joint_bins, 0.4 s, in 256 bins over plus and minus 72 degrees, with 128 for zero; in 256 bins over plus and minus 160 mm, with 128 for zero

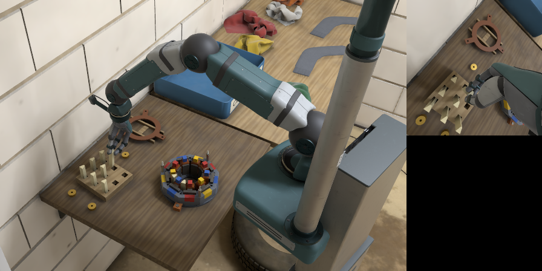R joints -16 63 74 43 98, 637 201 108, -8 60 -80, 11 -79 -60, 7, tips 15 31 125, 25 51 126, 6 55 125. Torso joints 789. Base. Camera -300 812 1214, 48 -55 -68, -72 -70 5

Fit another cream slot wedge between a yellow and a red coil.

130 99 163 121 157 0 128 128 128 128 128 128 128 128 128 128 128 128 128
